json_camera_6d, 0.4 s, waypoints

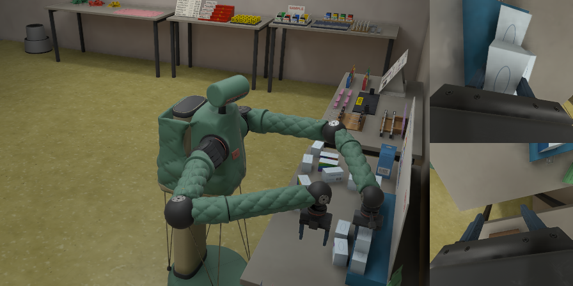R 373 365 1678, -1 89 46, 92 19 -35, 80. L 617 396 1828, -1 89 46, -92 -18 34, 55. Base. Camera 1334, 1 -89 -46
{"right": {"position": [0.373, 0.365, 1.678], "rotation": [0.397, -0.415, 0.819, 0.918, 0.188, -0.350], "gripper": 0.080}, "left": {"position": [0.617, 0.396, 1.828], "rotation": [-0.387, 0.422, -0.820, -0.922, -0.182, 0.342], "gripper": 0.055}, "base": [0.000, 0.000, 0.000]}

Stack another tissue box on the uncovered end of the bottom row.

{"right": {"position": [0.373, 0.366, 1.678], "rotation": [0.397, -0.415, 0.819, 0.918, 0.189, -0.350], "gripper": 0.080}, "left": {"position": [0.617, 0.397, 1.828], "rotation": [-0.387, 0.419, -0.821, -0.922, -0.190, 0.337], "gripper": 0.080}, "base": [0.000, 0.000, 0.000]}
